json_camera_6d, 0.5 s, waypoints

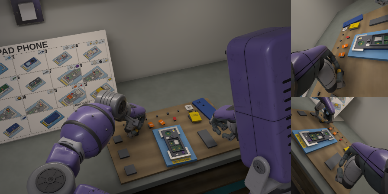R 240 124 984, 0 78 63, -65 -48 59, 0, tips 17 37 106, 18 57 108, 6 44 74, -10 40 66. L -31 117 1043, 0 77 63, -49 55 -67, 6, tips 18 -31 106, 18 -61 108, 7 -44 71, -10 -41 63. Base. Camera 761, 0 -78 -63
{"right": {"position": [0.240, 0.124, 0.984], "rotation": [-0.760, 0.411, -0.503, -0.650, -0.476, 0.593], "gripper": 0.000, "thumb": [0.017, 0.037, 0.106], "index": [0.018, 0.057, 0.108], "middle": [0.006, 0.044, 0.074], "ring": [-0.010, 0.040, 0.066]}, "left": {"position": [-0.031, 0.117, 1.043], "rotation": [0.871, 0.311, -0.381, -0.492, 0.551, -0.674], "gripper": 0.006, "thumb": [0.018, -0.031, 0.106], "index": [0.018, -0.061, 0.108], "middle": [0.007, -0.044, 0.071], "ring": [-0.010, -0.041, 0.063]}, "base": [0.000, 0.000, 0.000]}

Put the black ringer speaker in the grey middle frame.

{"right": {"position": [0.240, 0.124, 0.984], "rotation": [-0.760, 0.411, -0.503, -0.650, -0.476, 0.593], "gripper": 0.000, "thumb": [0.017, 0.037, 0.106], "index": [0.018, 0.057, 0.108], "middle": [0.006, 0.044, 0.074], "ring": [-0.010, 0.040, 0.065]}, "left": {"position": [-0.016, 0.096, 1.023], "rotation": [0.810, 0.371, -0.454, -0.586, 0.512, -0.627], "gripper": 0.004, "thumb": [0.018, -0.032, 0.106], "index": [0.018, -0.059, 0.107], "middle": [0.007, -0.044, 0.070], "ring": [-0.010, -0.041, 0.063]}, "base": [0.000, 0.000, 0.000]}
